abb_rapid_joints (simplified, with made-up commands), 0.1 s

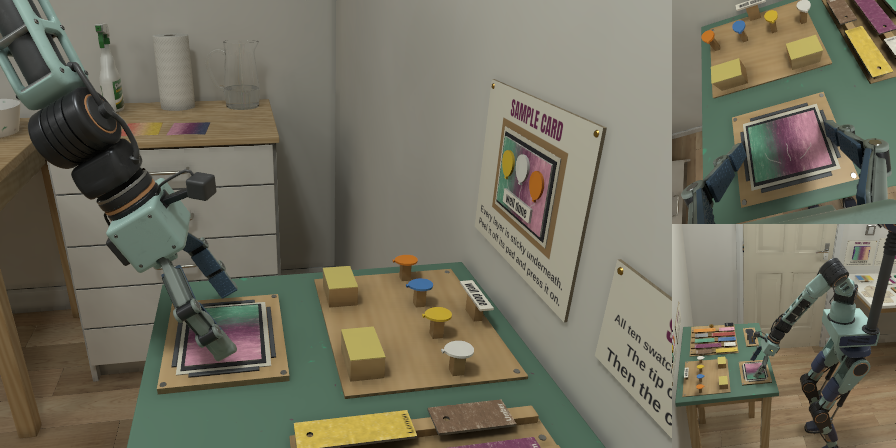R joints -58 51 -40 126 -42 -21 -101, 510 145 29, 49 1 -87, 2 -100 0, 126. Torso joints 391. Camera 564 -470 428, 12 90 -41, 99 -13 1
MoveAbsJ [-58.5,51.4,-40.4,126.2,-42.0,-20.6,-100.6], v10, fine, tool0;
g_MoveTo 125.9;
Set_torso [391.0];

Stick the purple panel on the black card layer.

MoveAbsJ [-58.5,49.9,-40.4,126.8,-42.9,-19.7,-100.5], v60, fine, tool0;
